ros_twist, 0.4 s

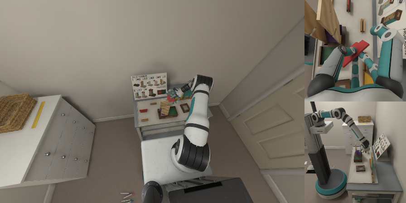R 648 -127 171, 4 67 -74, 64 -58 -50, 6, tips 0 -7 145, 64 -21 147, 7 10 147, -8 10 146, -63 -21 147. Base. Camera 16 174 1050, 57 -9 -82, -15 -99 0

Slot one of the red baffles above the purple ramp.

twist: {linear: {x: -0.154, y: -0.147, z: 0.053}, angular: {x: 0.57, y: 0.48, z: -0.96}}
gripper: {position: 0.000}
thumb: {thumb_x: 0.000, thumb_y: 0.000, thumb_z: 0.000}
index: {index_x: 0.000, index_y: 0.000, index_z: 0.000}
middle: {middle_x: 0.000, middle_y: 0.000, middle_z: 0.000}
ring: {ring_x: 0.000, ring_y: 0.000, ring_z: 0.000}
little: {little_x: 0.000, little_y: 0.000, little_z: 0.000}
cmd_vel: {linear: {x: 0.000, y: 0.000}, angular: {z: 0.000}}
